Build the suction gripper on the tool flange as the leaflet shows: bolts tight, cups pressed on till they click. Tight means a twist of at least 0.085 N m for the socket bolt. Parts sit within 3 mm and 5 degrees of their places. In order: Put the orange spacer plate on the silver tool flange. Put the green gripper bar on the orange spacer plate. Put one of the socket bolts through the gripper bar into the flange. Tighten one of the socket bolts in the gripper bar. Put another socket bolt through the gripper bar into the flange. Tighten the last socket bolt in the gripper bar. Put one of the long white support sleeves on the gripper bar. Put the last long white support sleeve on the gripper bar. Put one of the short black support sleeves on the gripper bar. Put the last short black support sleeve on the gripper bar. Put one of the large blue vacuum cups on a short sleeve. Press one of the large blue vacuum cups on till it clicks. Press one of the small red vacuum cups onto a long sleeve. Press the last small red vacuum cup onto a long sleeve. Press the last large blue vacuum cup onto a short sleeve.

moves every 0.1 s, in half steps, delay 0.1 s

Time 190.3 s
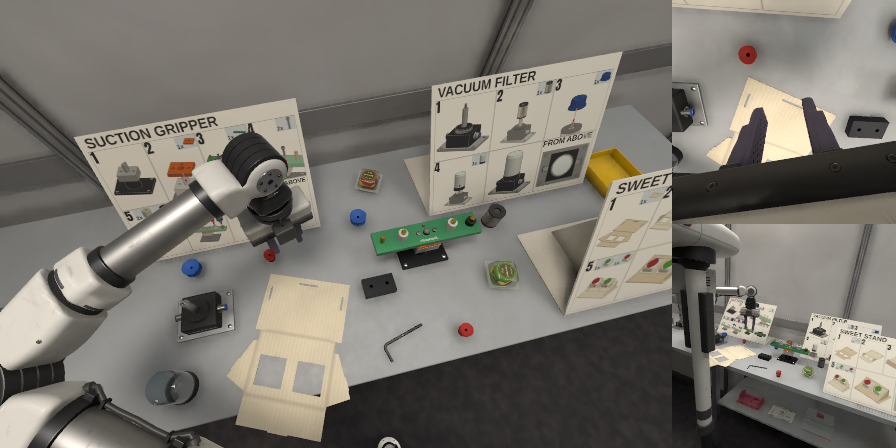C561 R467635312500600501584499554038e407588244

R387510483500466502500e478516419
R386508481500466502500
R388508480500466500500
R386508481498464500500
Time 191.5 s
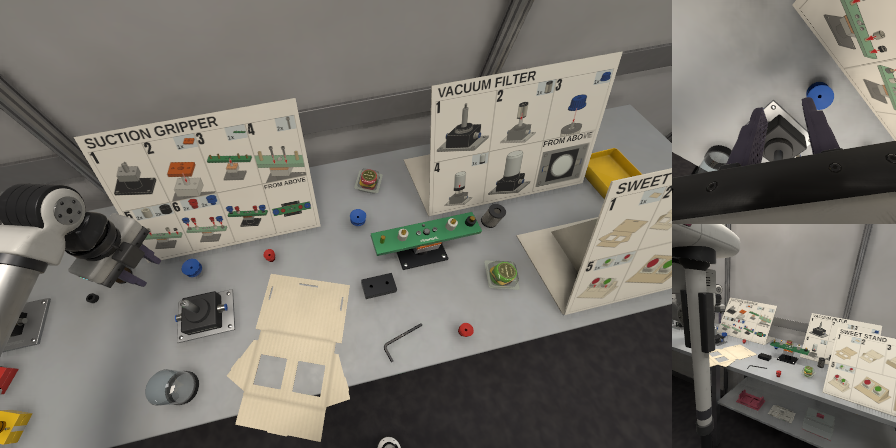C561 R400640301500600500529500596038e403593212

R386508481500464502500
R391510482500466500500
R395510481500468500500
R404510486500470502500
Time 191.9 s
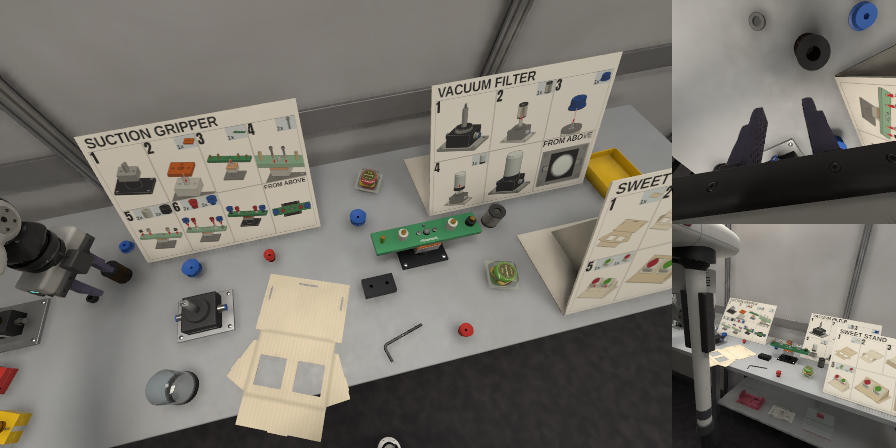C561 R375642297501600500501500600038e403593211

R418510487500474502500
R437520492500478502500
R454536494500480502500
R471542497500484502500
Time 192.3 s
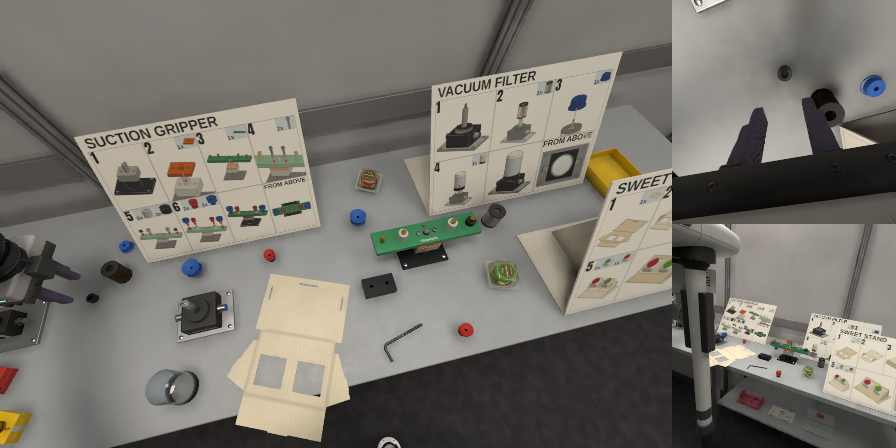C561 R362645295500600500486500599038e402594214

R485538499500490500500
R496526501500494500500
hold
hold
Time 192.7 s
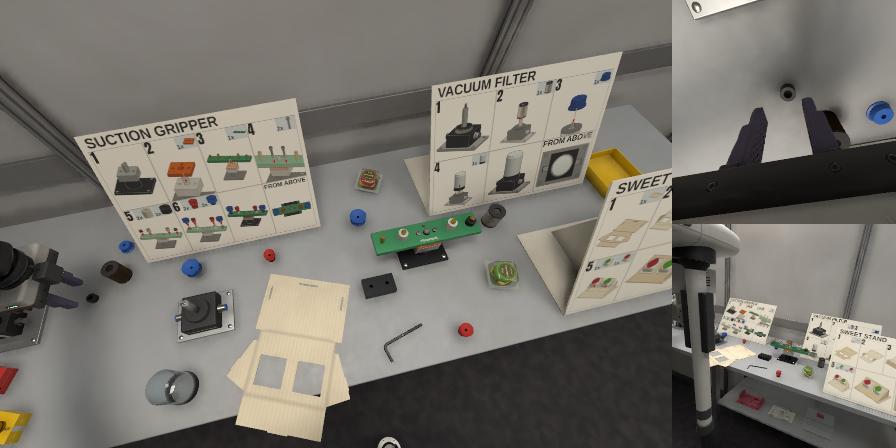C561 R359652295500600500479500598038e402598215

hold
hold
R500512502
R498528502e499520504
R497544505e500530508
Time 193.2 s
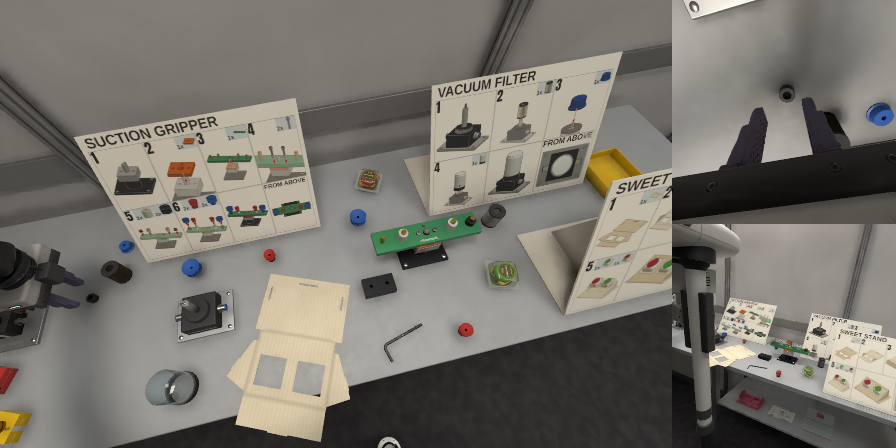C561 R359654295500600501479499598038e402598215

R497550505498500500500
R499544504
R500536500
R500518500
